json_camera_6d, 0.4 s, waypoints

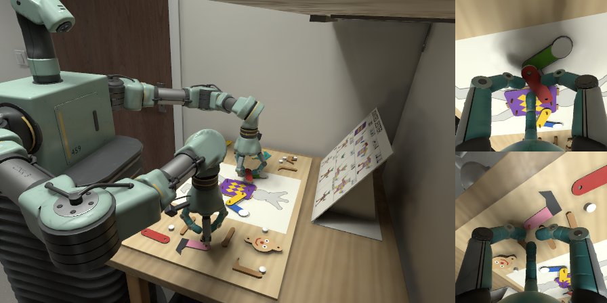R -56 208 701, -3 90 44, -14 -44 89, 17, tips 0 -17 132, 14 8 132, -14 8 132. L 66 80 1015, -3 90 43, 100 3 2, 27, tips 0 26 133, 15 -10 132, -17 -10 132. Base. Camera 547, 4 -90 -44
{"right": {"position": [-0.056, 0.208, 0.701], "rotation": [-0.989, 0.032, -0.145, -0.144, -0.439, 0.887], "gripper": 0.017, "thumb": [0.000, -0.017, 0.132], "index": [0.014, 0.008, 0.132], "middle": [-0.014, 0.008, 0.132]}, "left": {"position": [0.066, 0.080, 1.015], "rotation": [-0.002, -0.433, 0.901, 0.999, 0.030, 0.016], "gripper": 0.027, "thumb": [0.000, 0.026, 0.133], "index": [0.015, -0.010, 0.132], "middle": [-0.017, -0.010, 0.132]}, "base": [0.000, 0.000, 0.000]}

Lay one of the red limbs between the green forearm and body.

{"right": {"position": [-0.058, 0.207, 0.701], "rotation": [-0.989, 0.032, -0.144, -0.144, -0.439, 0.887], "gripper": 0.018, "thumb": [0.000, -0.017, 0.132], "index": [0.014, 0.009, 0.132], "middle": [-0.014, 0.009, 0.132]}, "left": {"position": [0.066, 0.081, 1.013], "rotation": [-0.012, -0.429, 0.903, 0.999, 0.026, 0.026], "gripper": 0.013, "thumb": [0.000, 0.022, 0.131], "index": [0.015, -0.005, 0.131], "middle": [-0.018, -0.008, 0.131]}, "base": [0.000, 0.000, 0.000]}
